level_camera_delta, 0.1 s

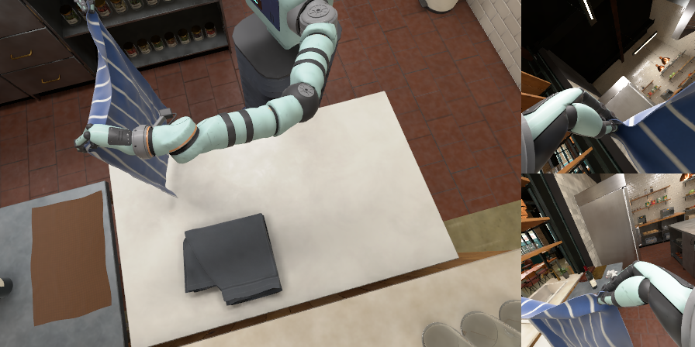R -420 538 566, 8 44 -89, -100 0 -9, 0, tips 13 37 105, 18 42 106, 4 43 106. L -371 540 224, -84 54 -6, 53 84 4, 0, tips 12 -37 104, 18 -41 105, 3 -38 105. Base. Camera 1943, -4 96 28, 100 4 0

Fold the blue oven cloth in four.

R495500482499496500500t505535480i496476486m500488493 L503500482500495500500t505468481i496523487m501510494 B500500500
